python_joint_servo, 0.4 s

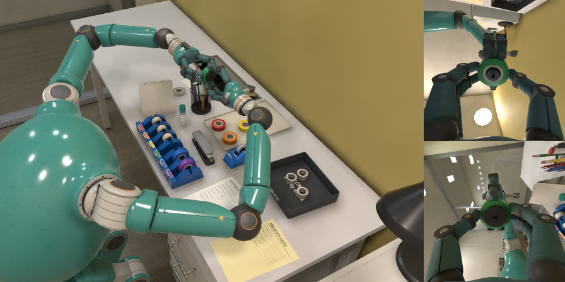R joints 91 53 -29 96 -36 47 -55, 537 26 292, -10 99 12, -3 11 -99, 46, tips 0 -31 145, 12 31 146, -12 32 146. L joints 116 85 -67 108 -7 33 20, 536 43 294, 12 -99 -10, 99 12 -2, 44, tips 0 30 145, 12 -32 146, -12 -31 146. Torso joints 272. Base. Camera -22 -874 985, 39 62 -68, 85 -53 0
right.servo_j([1.589, 0.924, -0.506, 1.680, -0.629, 0.813, -0.966])
right.gripper.move(0.046)
right.move_thumb(0.000, -0.031, 0.145)
right.move_index(0.012, 0.031, 0.146)
right.move_middle(-0.012, 0.032, 0.146)
left.servo_j([2.031, 1.486, -1.170, 1.888, -0.122, 0.582, 0.349])
left.gripper.move(0.044)
left.move_thumb(0.000, 0.030, 0.145)
left.move_index(0.012, -0.032, 0.146)
left.move_middle(-0.012, -0.031, 0.146)
torso.move(0.272)
base.move(0.000, 0.000, 0.000)

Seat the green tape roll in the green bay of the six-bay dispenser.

right.gripper.move(0.031)
right.move_thumb(0.000, -0.009, 0.138)
right.move_index(0.012, 0.014, 0.142)
right.move_middle(-0.012, 0.014, 0.142)
left.servo_j([2.030, 1.486, -1.170, 1.889, -0.121, 0.581, 0.348])
left.gripper.move(0.047)
left.move_thumb(0.000, 0.033, 0.145)
left.move_index(0.012, -0.034, 0.146)
left.move_middle(-0.012, -0.033, 0.147)
